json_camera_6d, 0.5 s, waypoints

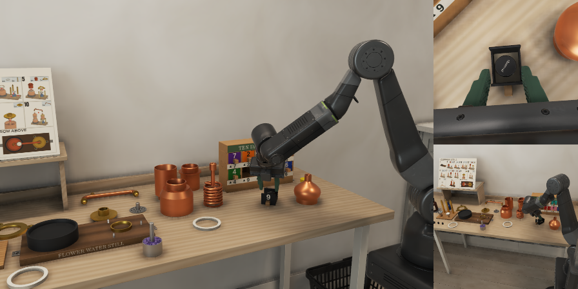R 180 145 1313, 14 73 67, 96 6 -27, 42. Base. Camera 506, 0 -97 -23
{"arm": {"position": [0.180, 0.145, 1.313], "rotation": [0.238, -0.682, 0.692, 0.961, 0.064, -0.268], "gripper": 0.042}, "base": [0.000, 0.000, 0.000]}

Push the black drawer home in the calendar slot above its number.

{"arm": {"position": [0.173, 0.189, 1.295], "rotation": [0.245, -0.682, 0.689, 0.959, 0.063, -0.278], "gripper": 0.030}, "base": [0.000, 0.000, 0.000]}
